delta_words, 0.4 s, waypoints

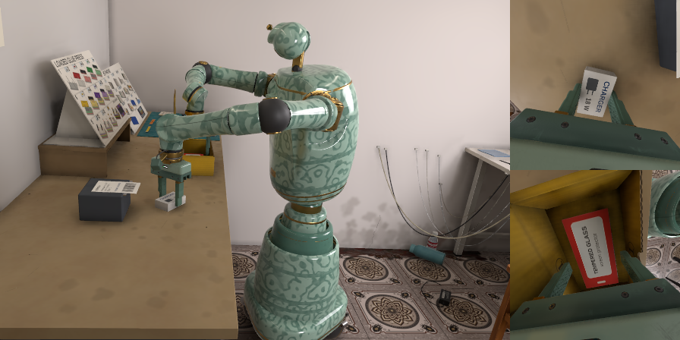R -187 471 1489, 1 100 0, 99 -1 14, 90. L -203 509 1126, 1 100 0, -87 1 49, 48. Base. Camera 528, 3 33 94, 100 -9 0

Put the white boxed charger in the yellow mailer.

R right 13 up 68 away 39 tipnear 1 ccw 5 L right 0 tipaway 0 close 3 B500500500
